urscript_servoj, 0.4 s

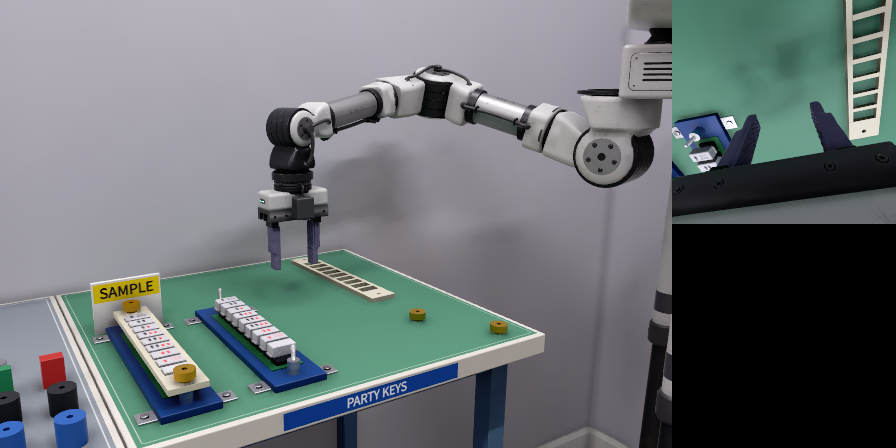R joints 19 107 -99 92 -72 80 105, 726 251 887, -1 1 -100, -57 -82 0, 60. Torso joints 581. Base. Camera 239 1177 1186, 39 -89 -22, -92 -40 -1
servoj([0.3231, 1.8684, -1.7361, 1.6090, -1.2635, 1.3950, 1.8379])
rq_move(116)
set_torso([0.581])
set_base([0.000, 0.000, 0.0000])

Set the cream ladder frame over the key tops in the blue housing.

servoj([0.5846, 1.8841, -1.7006, 1.8344, -1.2772, 1.3708, 1.7877])
set_base([0.000, 0.000, 0.0001])
